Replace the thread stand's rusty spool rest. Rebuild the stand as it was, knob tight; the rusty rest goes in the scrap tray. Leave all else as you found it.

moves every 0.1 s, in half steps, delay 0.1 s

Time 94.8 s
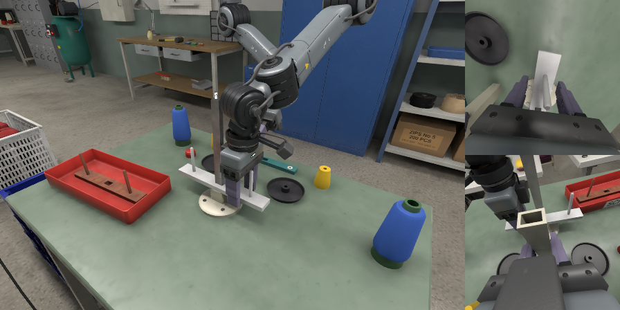C532 R509578388451552430418500557032e504511491 L508593359500600500442500419056e568498412

hold
hold
R500500500500500500500 L500502500
Re503492497 Le495488496
L500498500e493482495
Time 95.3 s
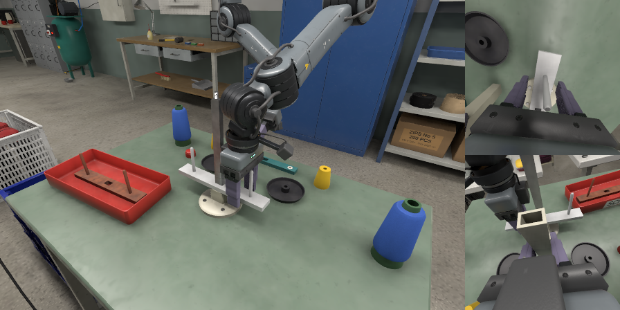C532 R509578388451552430418501557032e504511491 L508594359500600500442500419056e568497412

Le493484495
hold
hold
hold
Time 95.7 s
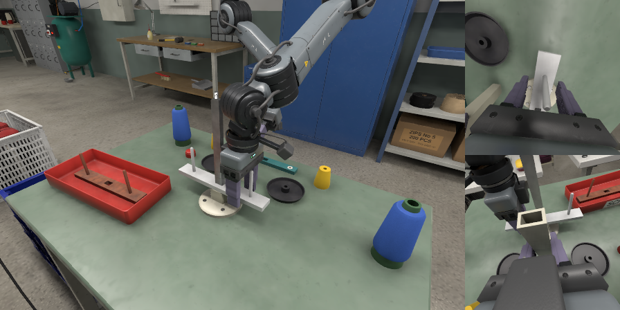C532 R509578388451552430418500557032e505509491 L508593359500600500442500419056e567495411

R500484500 L499484502
R500466500 L500464500
R500442500 L500438500
R501426498e478506513 L502424501
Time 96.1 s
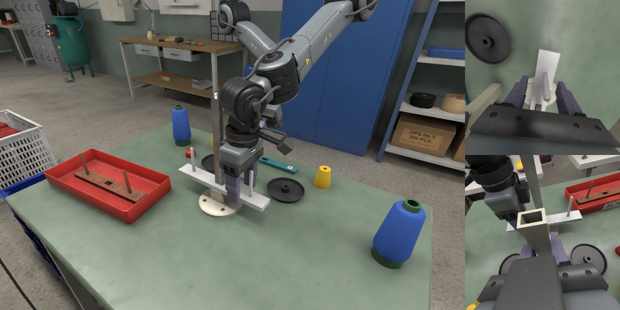C532 R509573388451552430418500557032e502510493 L508588359500600500442500419056e571499415

R501450498e466502489 L501450498
Re456498465 L501484498
R496498499e453496456
Re455492452
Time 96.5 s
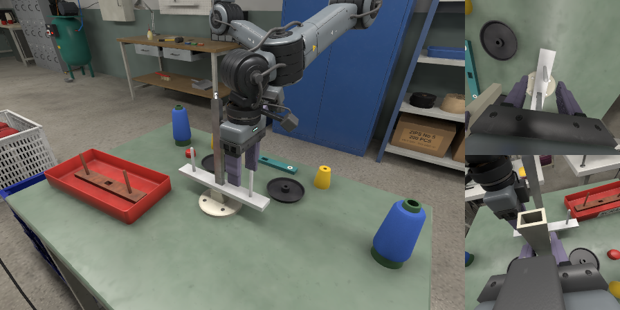C532 R509564388451552430418500557032e494510488 L508579359500600500442500419056e573500417

R500500500e458488449
Re462484448
Re467482448
Re471480448
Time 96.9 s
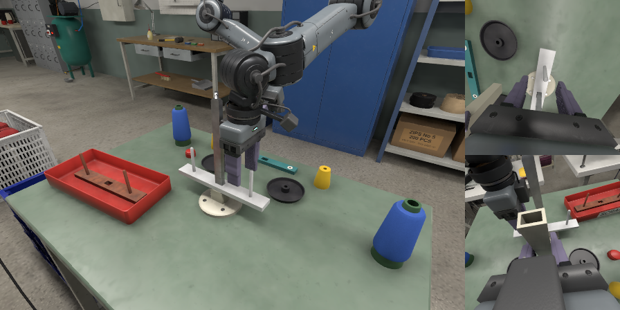C532 R509564388451552430418500557032e485507476 L508579359500600500442500419056e573500416

Re474478447
Re478474448
Re482472448
Re484470448
